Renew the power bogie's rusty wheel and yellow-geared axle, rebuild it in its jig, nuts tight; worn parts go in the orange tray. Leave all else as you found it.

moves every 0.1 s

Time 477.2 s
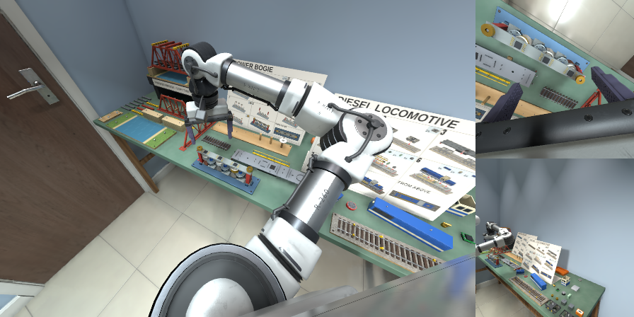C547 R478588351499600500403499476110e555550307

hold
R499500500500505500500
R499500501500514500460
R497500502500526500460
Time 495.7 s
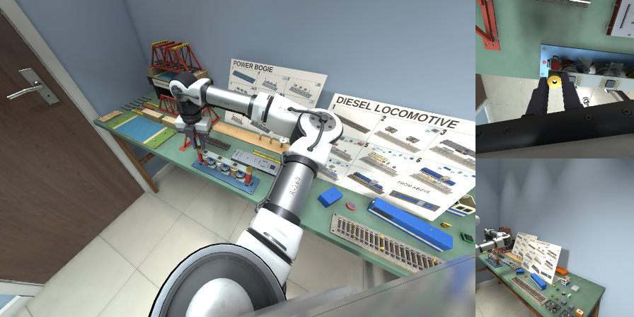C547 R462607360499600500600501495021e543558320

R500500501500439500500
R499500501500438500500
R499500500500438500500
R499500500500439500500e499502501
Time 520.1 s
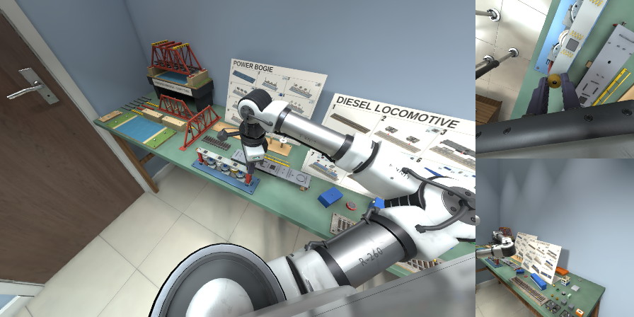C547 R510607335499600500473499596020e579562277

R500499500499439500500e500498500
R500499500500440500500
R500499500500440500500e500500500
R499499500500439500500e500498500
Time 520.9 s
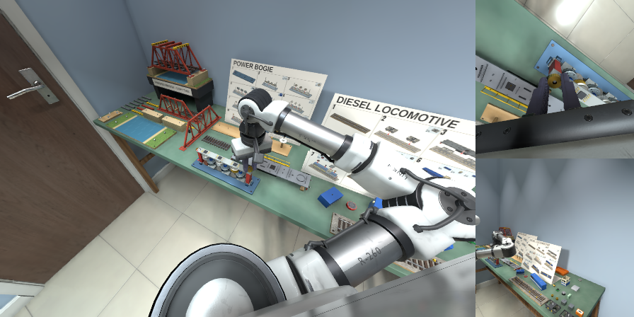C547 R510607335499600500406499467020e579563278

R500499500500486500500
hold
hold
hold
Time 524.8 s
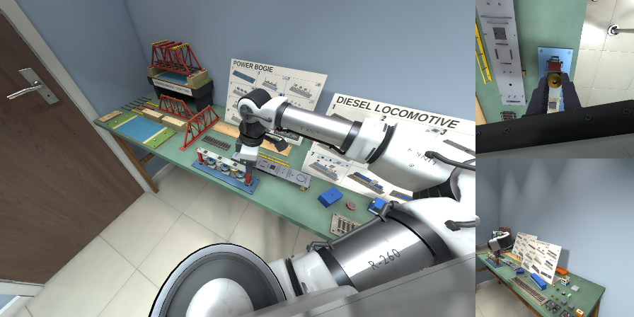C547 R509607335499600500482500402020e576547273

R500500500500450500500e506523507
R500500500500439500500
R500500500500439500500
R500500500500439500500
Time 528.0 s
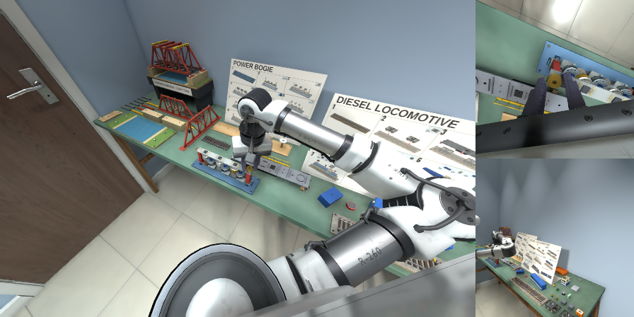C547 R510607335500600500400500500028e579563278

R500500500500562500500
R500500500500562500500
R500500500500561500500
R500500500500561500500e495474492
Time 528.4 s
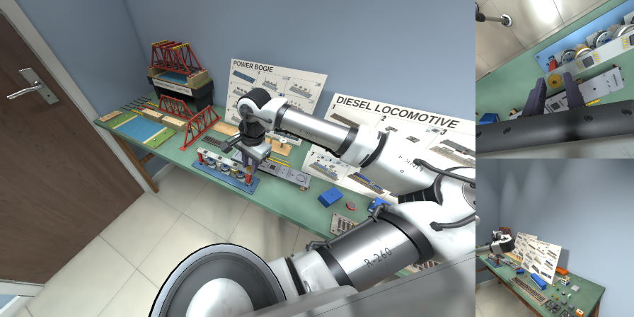C547 R509607335500600500437500578028e578554275

R500500500500562501500e495479493
R500500500501562500500e499492496
R500500500500561500500e500498499
R499500500500561500500e500501501
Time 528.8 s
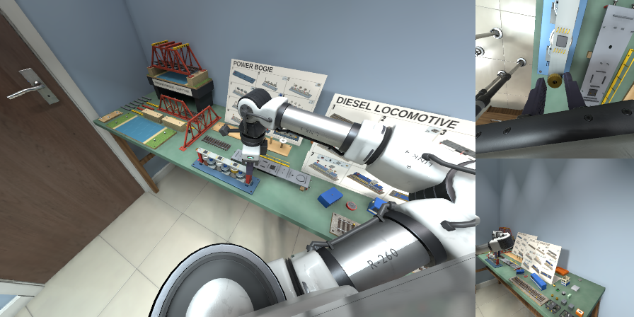C547 R510607335499600500522500598028e577548273

R500500500500561500500e499498499
R500500500500561500500e500500499
R500500500500562500500e501503501
R500500500500562499500e500501501
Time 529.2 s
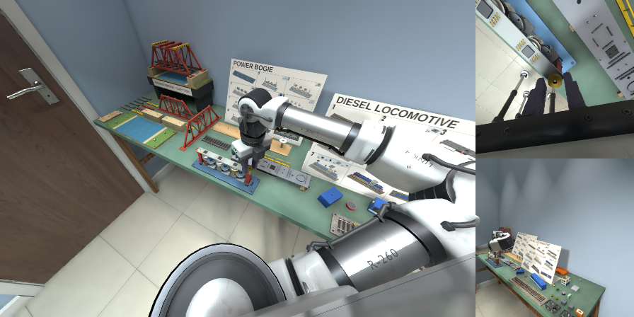C547 R509607335499600500590501543028e577549273

R500500500500561499500e500500500
R500500500500561500500e500498498
R500500500501562500500e500500500
R500500500500562499500e500498500
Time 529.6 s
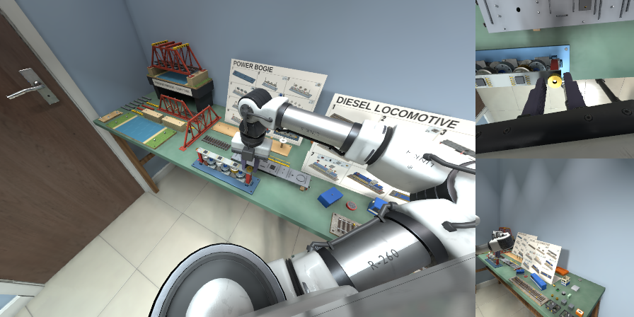C547 R509607335499600500590501457028e577548273

R500500500500561500500e500504502
R500500500500561500500e499498500
R500500500500561500500e500501501
R500500500500562500500e499496499
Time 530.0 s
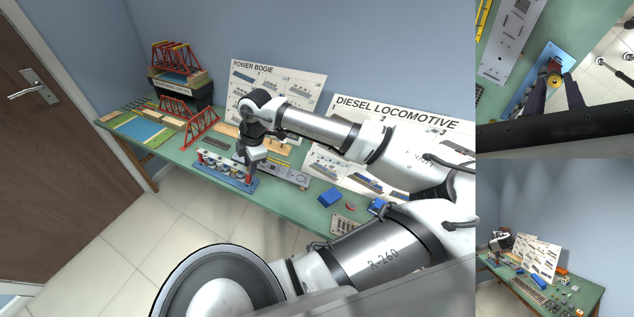C547 R509607335499600500523500403028e577548273

R500500500500558500487
R500500500500537499500
hold
hold
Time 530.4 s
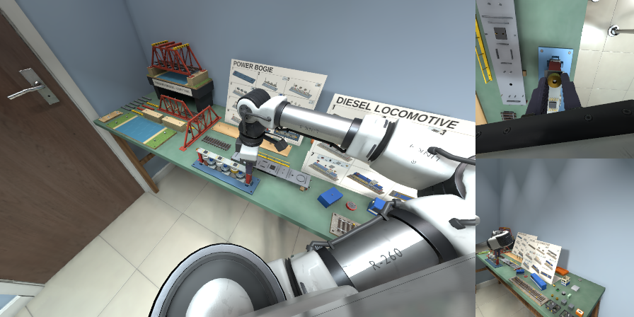C547 R509607335500600500479500402021e575544272

R500500500500500501500
hold
hold
hold
R500500500500475500500
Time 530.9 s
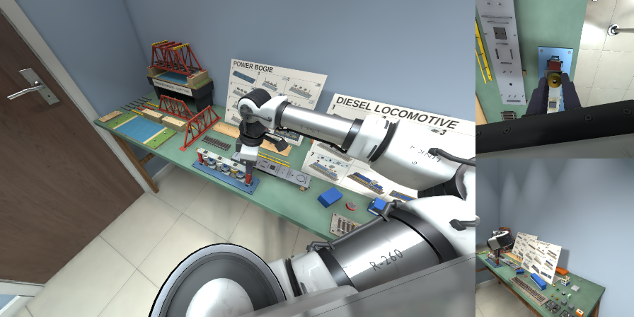C547 R509607335499600500479500402021e575544272

R500500500500450500500e506523507
R500500500500439500500
R500500500500439500500
R500500500500439500500
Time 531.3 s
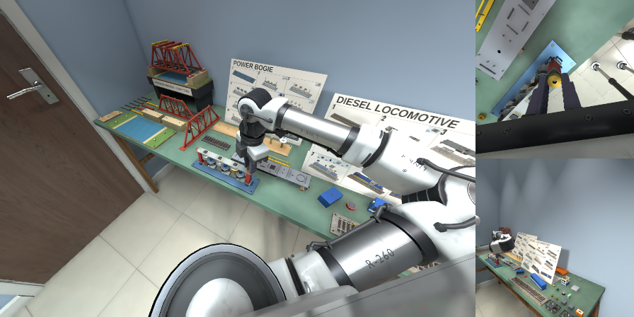C547 R510607335499600500555501416021e578553275

R500500500500438500500e503525509
R500500501500438500500
R500500501500439500500e501509503
R499500500500439500500e500502501
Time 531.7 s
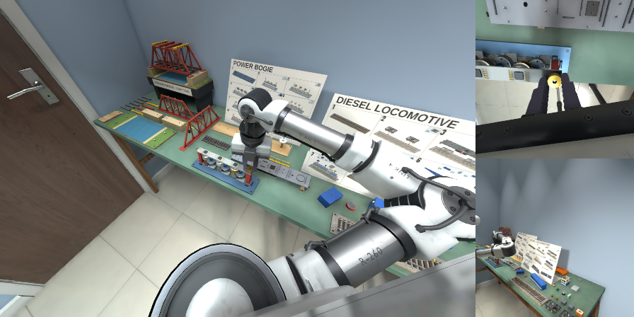C547 R510607335499600500600501491021e579562277

R499500500500438500500e500497499
R499500501500438500500e500499500
R500500501500439500500e500502501
R500500500500439500500e499498500
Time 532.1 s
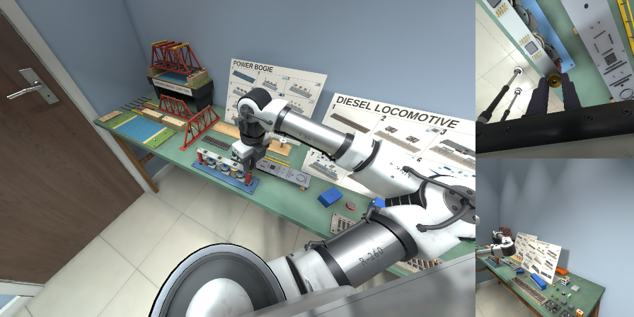C547 R510606335500600500569500572021e579561277

R500500500500438501500
R499500500499438501500e500497499
R499500500499439500500
R499500500500439500500e499496500
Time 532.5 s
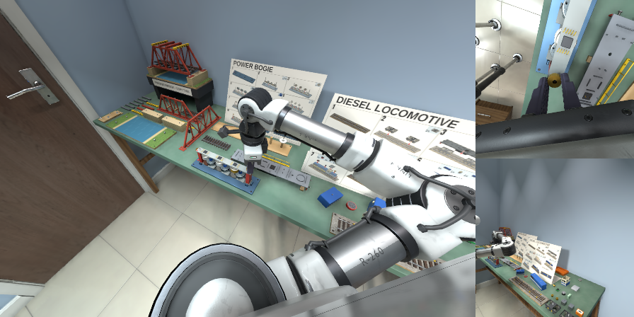C547 R509607335499600500498500600021e579562277

R500499500500438500500e500500500
R500499500500438500500e500498499
R500499500500438500500e499498500
R500499500500439500500e500503501
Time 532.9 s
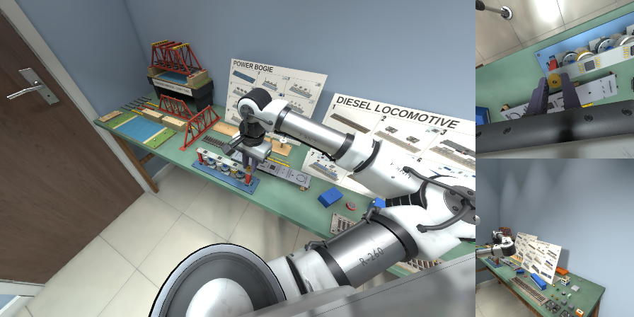C547 R509607335500600500414499551021e579561277

R500499500499439500500e500499500
R500499500499438500500e500503502
R500499500500442500510
R500499500500464500508
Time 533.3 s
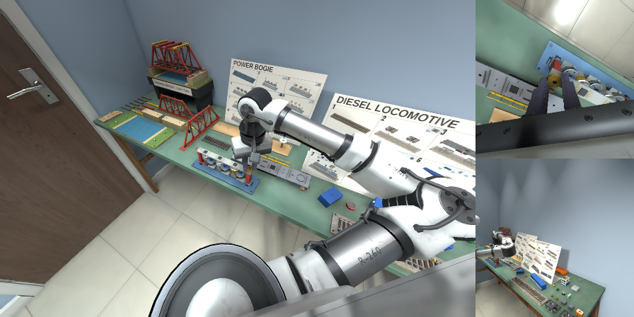C547 R509606335499600500406500467021e579564278

R500500500500486500500
hold
hold
R500500500
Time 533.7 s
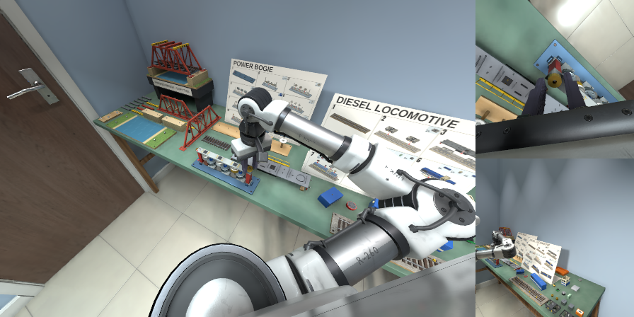C547 R509606335499600500410500455029e579565279

R500500500500505500500
R500500500500525500500
R500500500500547500500
R500500500500559500500e498476492
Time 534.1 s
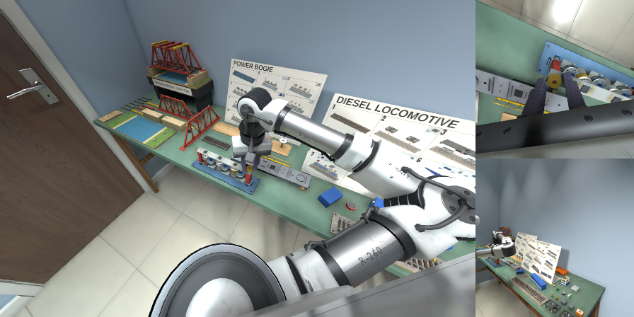C547 R509606335500600500400500500029e579562278

R500500500500562500500
R500500500500562500500
R500500500500561500500
R500500500500561500500
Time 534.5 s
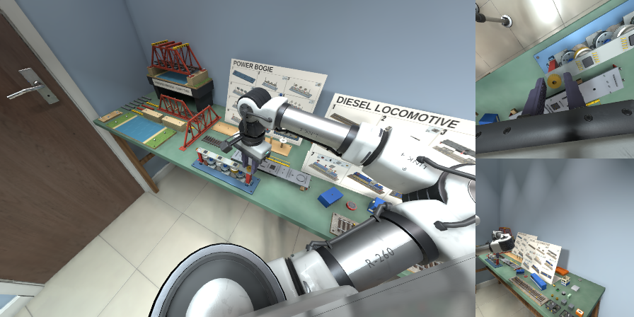C547 R509606335500600500438500578029e577551274

R500499500500562500500e498489496
R500499500500562500500e499495498
R500500500501561500500e501503500
R500500500501561500500e500499498
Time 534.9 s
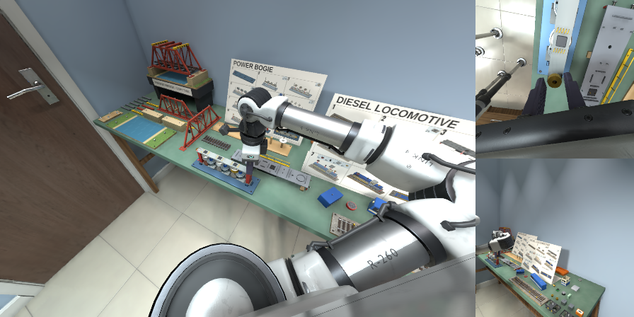C547 R509606335500600500522500598029e577548273

R500500500500561500500e501502500
R500500500500562500500e499497499
R500500500500562500500e500500500
R500500500500561500500e500502501
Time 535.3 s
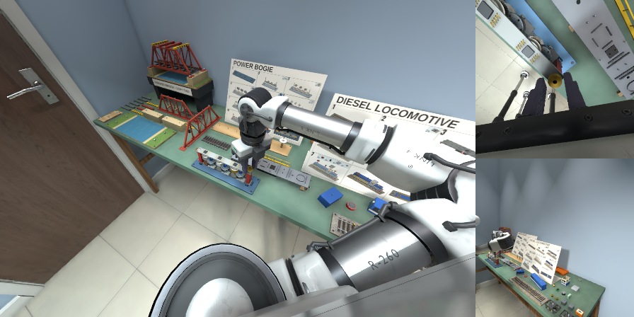C547 R510606335499600500590501543029e577548273

R500500500500561500500e500502501
R500500500500561499500e500499500
R500500500500562499500e499498501
R500500500500562500500e500500500
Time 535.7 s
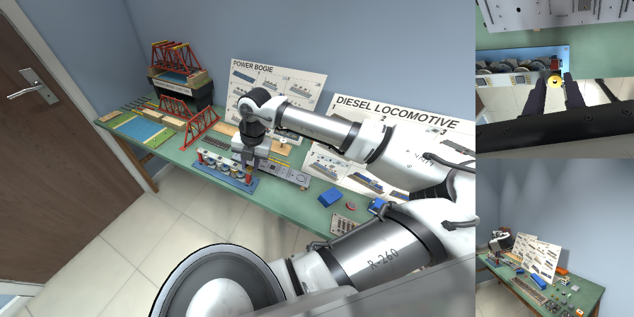C547 R509606335500600500590500457029e577548273

R500500500500561500500e500499499
R500500500500561500500e501503501
R500500500500561500500e500499499
R500500500500562500500e497490497
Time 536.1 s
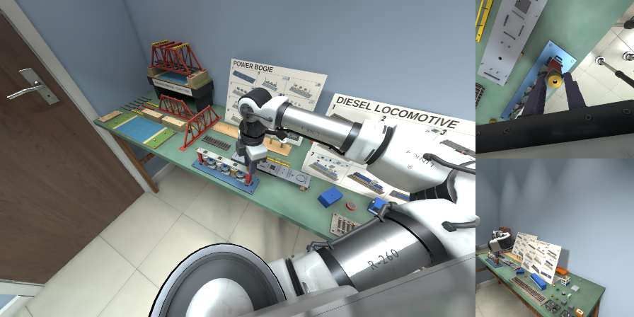C547 R509606335499600500523500403029e577548273

R500500500500558499487e499496499
R500500500500537499500
hold
R500500500500502500500
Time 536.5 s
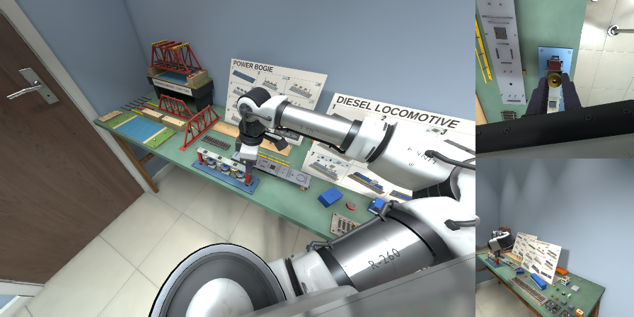C547 R509606335500600500479500402021e576546273

hold
hold
R500500500500475500500
R500500500500450500500e506523507
R500500500500439500500
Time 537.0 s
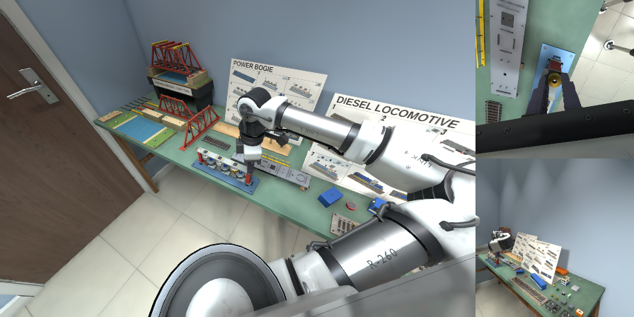C547 R509606335500600500513500401021e577551274

R500500500500439500500
R500500500500439500500
R500500500500438500500
R500500500499438500500e501508503
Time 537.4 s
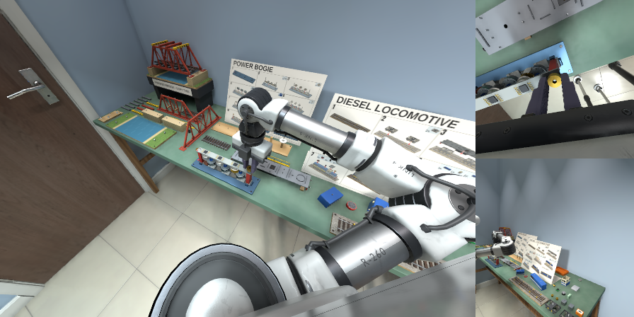C547 R510606335500600501579501439021e579560277

R500500500499439500500
R500500501500439500500e500499500
R500500501500438500500e500499500
R499500500500438500500e500499500
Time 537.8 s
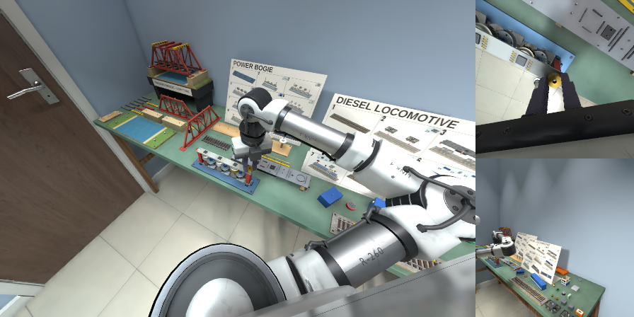C547 R510606335500600500594500535021e579561277

R499500500500438500500e500500500
R499500501500439501500e500503501
R500500500500439501500e499498499
R499500500500438501500
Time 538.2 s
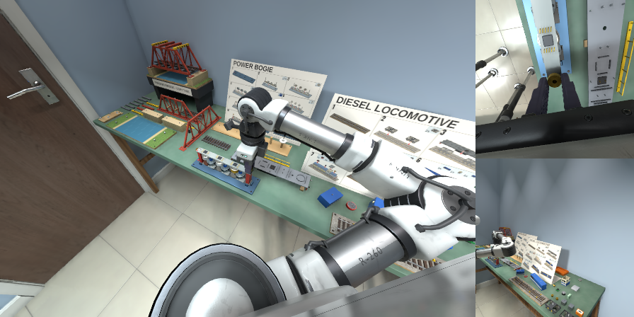C547 R510606335500600500531500595021e579561277

R499500500500438500500e500498499
R500500500499439500500e499498501
R500500500499439500500e499496500
R500500500499438500500e500500501
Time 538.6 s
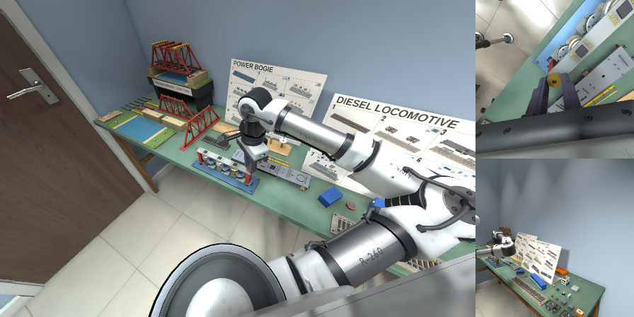C547 R510606335499600500446500584021e579561277

R500500500500438500500e500502501
R500500500500439500500e500498499
R500499500500439500500
R500499500500438500500e500498499
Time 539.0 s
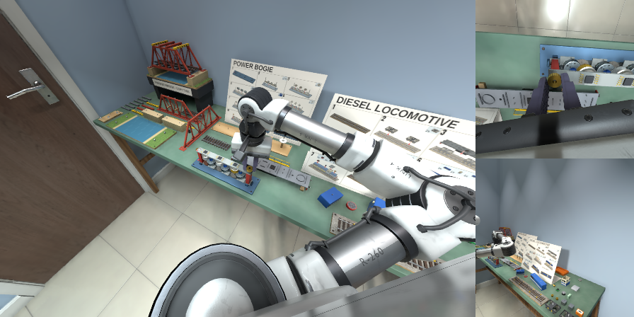C547 R510606335499600500400499510021e579562277

R500500500500442500510
R500500500500464500508e500500500
R500500500500486500500
hold
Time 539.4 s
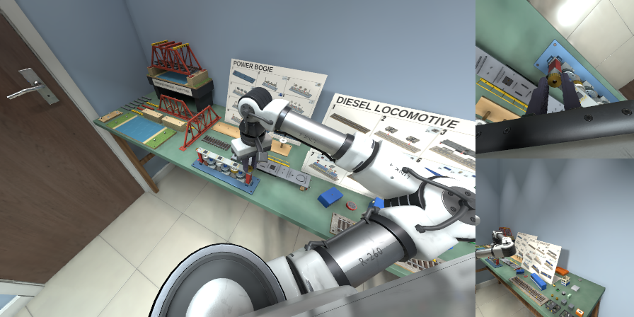C547 R509606335499600500410500456021e579562277

hold
hold
R500500500500504500500
R500500500500525500500
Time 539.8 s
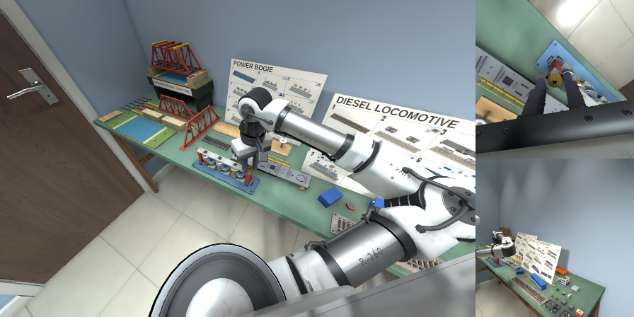C547 R510606335499600501409500458029e579562277

R500500500500547500500
R500499500500558500500
R500500500500561500500
R500500500500561500500
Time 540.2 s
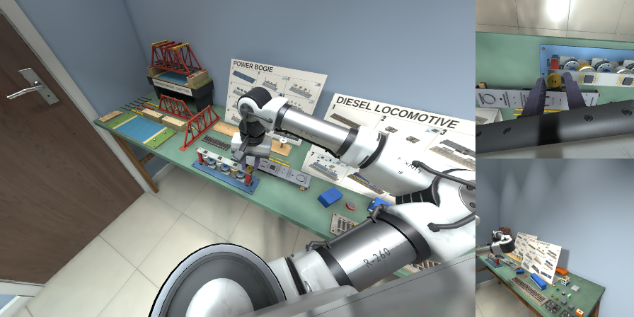C547 R510606335500600500405500532029e578554275

R500500499500561500500
R500500500500561500500e498489496
R500500500500561500500e498493498
R500500500500561500500e500501500
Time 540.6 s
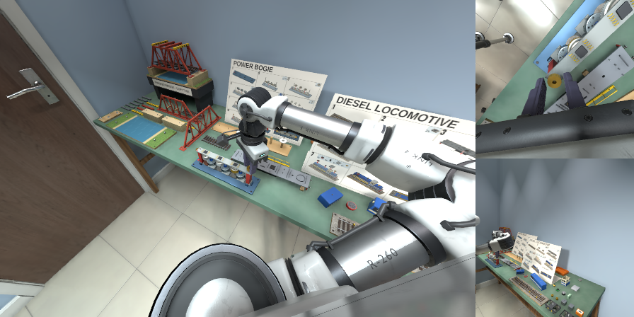C547 R509606335500600500466500594029e576548273

R500500500500561500500e501501499
R500500500501560500500e501503500
R500500500501560500500e500499499
R500500500500561500500e500501500
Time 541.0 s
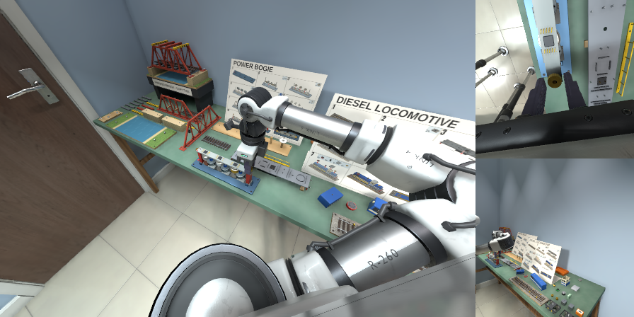C547 R510606335499600500551500586029e577548273

R500500500500561500500e499498500
R500500500500561500500e499500501
R500500500500561500500e501503501
R500500500500561500500e500502501
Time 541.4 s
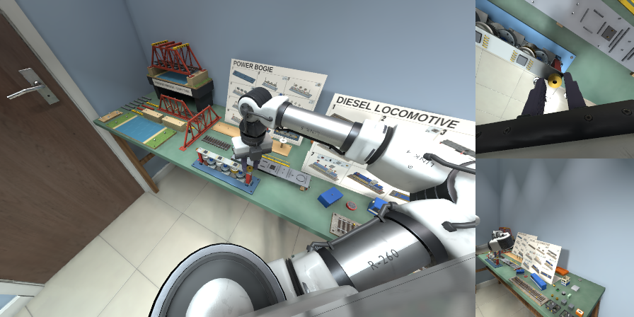C547 R510606335499600500599501515029e577549273

R500500500500561499500e500500501
R500500500500561499500e499497500
R499500500500560500500e500499500
R500500500500561500500e499498499
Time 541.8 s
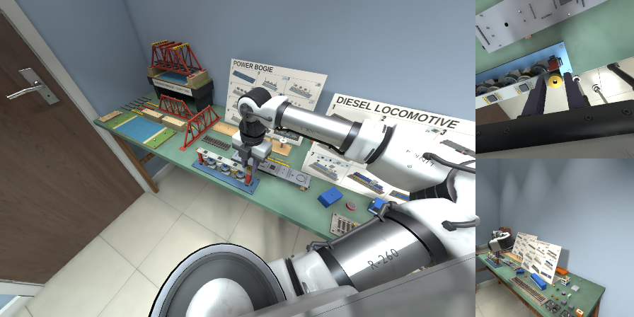C547 R509606335499600500574500433029e577548273

R500500500500557500487e501505501
R500500500500536500500e502509503
R500500500500514500500
R500500500
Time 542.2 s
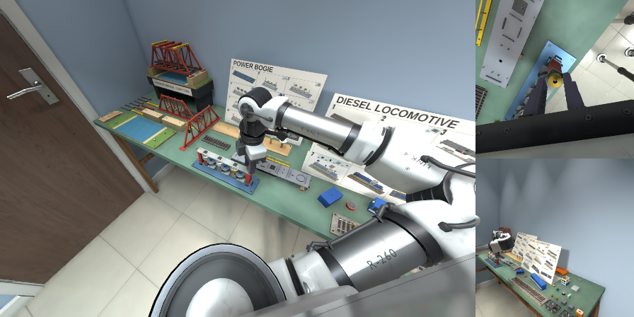C547 R509606335499600500528500404021e577550274

hold
hold
hold
hold
R500500500500475500500
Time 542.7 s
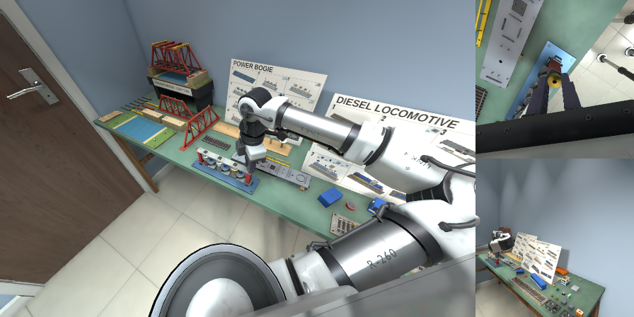C547 R509606335499600500531500405021e577550274

R500500500500450500500
R500499500500440500500
R500499500500440500500e503525509
R500499500500439500500
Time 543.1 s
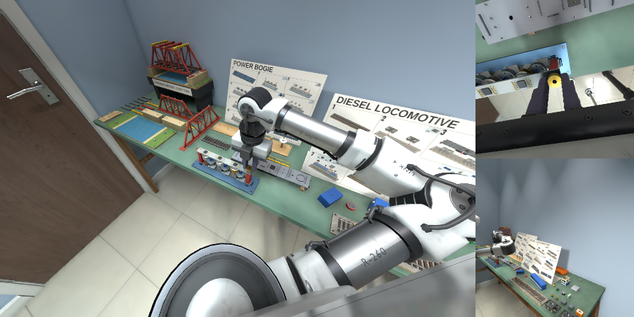C547 R510606334500600500592500462021e579559276

R500500500500439500500e500507503
R500500500500439500500e499500501
R500499500500439500500e500495498
R500499501500439500500e500500500
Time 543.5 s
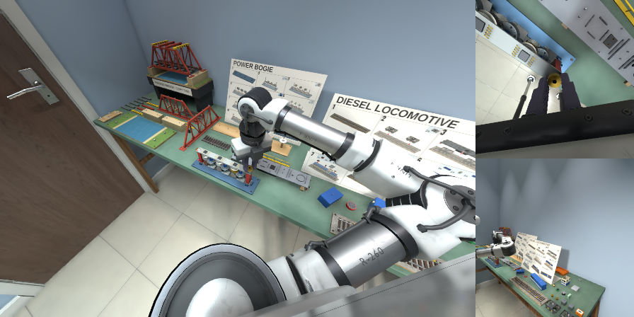C547 R510606334500600500592500538021e579561277

R500499500500439500500e500498499
R500499500500439500500e500500500
R500499500500439500500e500502501
R499499500500439500500e500499500
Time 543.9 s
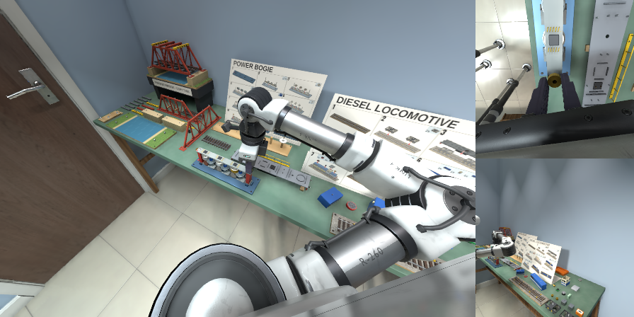C547 R510606335500600501518500598021e579561277

R499499500499439500500
R500499500499439500500e499496500
R500500500500439501500
R500500500500440501500e500498498
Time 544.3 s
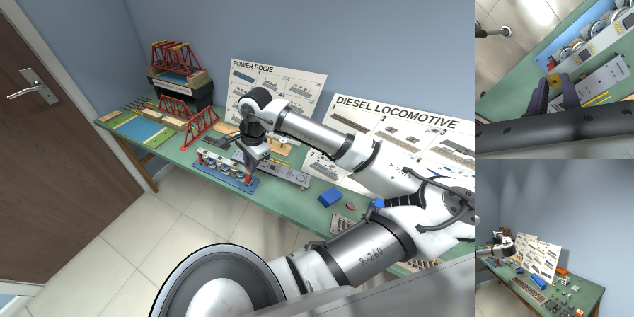C547 R510606335499600500444499583021e579562277

R500499500500439500500e499498500
R500499500500439500500e499497500
R500499500500439500500e499499501
R500500500500439500500
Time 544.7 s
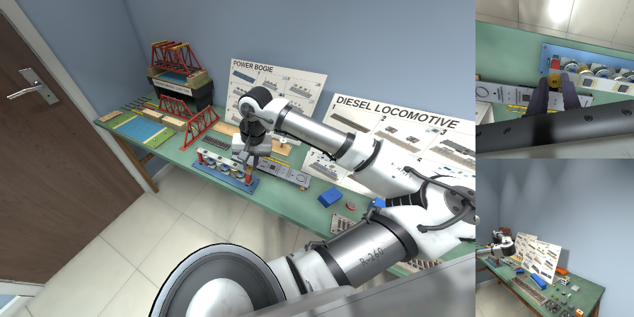C547 R510606335499600500400499498021e579561277

R500500500500443500500
R500500500500464500500
R500499500
R500498500500498499500
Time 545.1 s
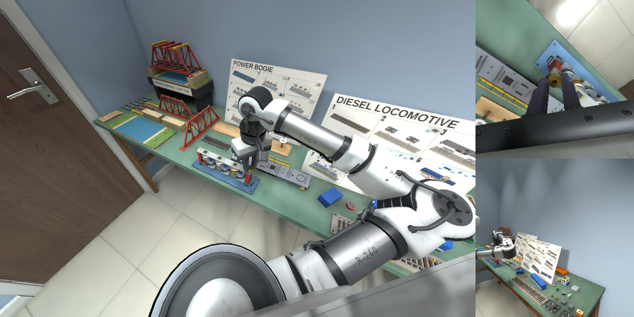C547 R509606335499600500410499456021e579566279

R500499500
hold
hold
R500493500
R500486500500502500500e499488498
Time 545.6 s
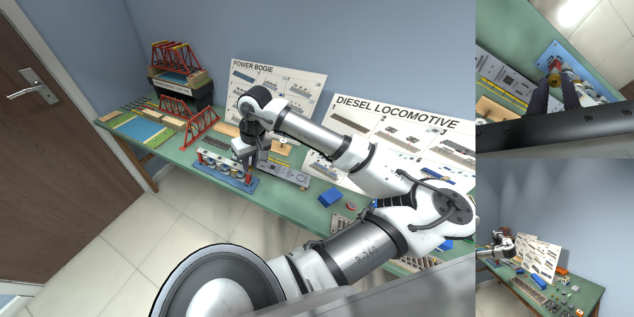C547 R509604335500600500410500456021e579565279

R502484499500511500500e498471490
R504485497500520500500e498466484
R505489496500526500500e498473485
R505493497500528500500e499483488
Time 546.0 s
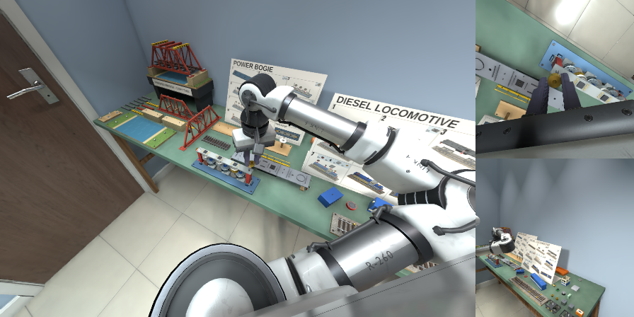C547 R511598334500600500403500474021e578553274

R506496497500529500500e500486488
R506497496500529500500e500490489
R506498496500529500500e501496492
R505500496500530500500
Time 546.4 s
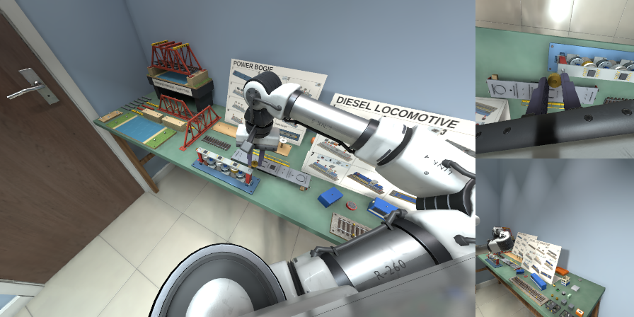C547 R513597332500600500402500522021e578549270

R506500496500535500500
R508500495500541500500
R509499495500547500500e499488484
R510500494500550499500e503501489
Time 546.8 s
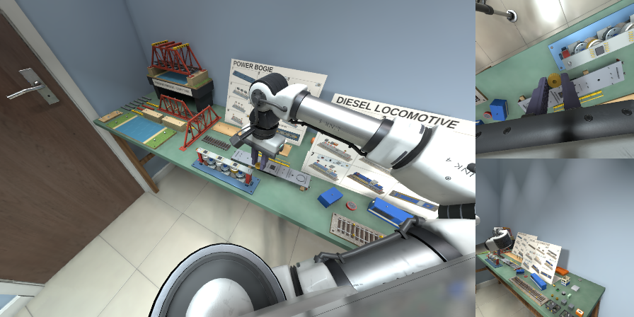C547 R516597330500600500431500572021e578544264

R510500494500552499500e503501488
R510501494501552499500e504504489
R509505494501551499500e502500488
R509512494501548500500e503504489
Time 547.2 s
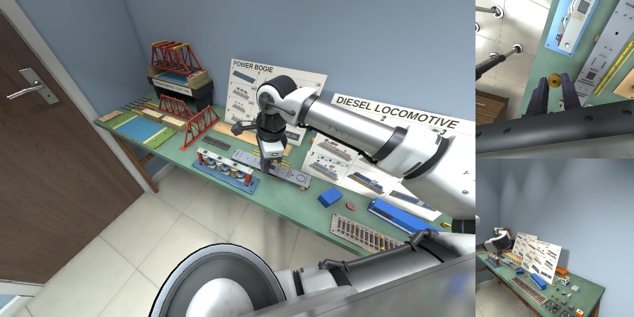C547 R521598328501600500499500600021e579546259

R508525495500539500500e506513493
R506536497500530500500e507517497
R503544498500519499500
R502545499501511499500
